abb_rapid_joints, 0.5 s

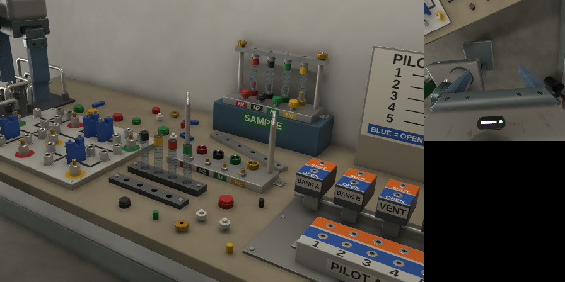R joints 24 -14 -25 112 -6 80 -47, 240 -251 1173, 0 0 -100, 0 -100 0, 110. Torso joints 490. Base. Camera 9 -894 1369, 62 67 -40, 74 -67 3
MoveAbsJ [23.9,-13.6,-24.6,112.0,-5.6,80.4,-46.9], vmax, fine, tool0;
g_MoveTo 110.0;
Set_torso [490.0];
Set_base [0.0,0.0,0.0];

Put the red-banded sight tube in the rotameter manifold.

MoveAbsJ [23.9,-13.8,-24.5,112.1,-5.7,80.4,-46.9], vmax, fine, tool0;
Set_base [119.6,12.8,12.7];
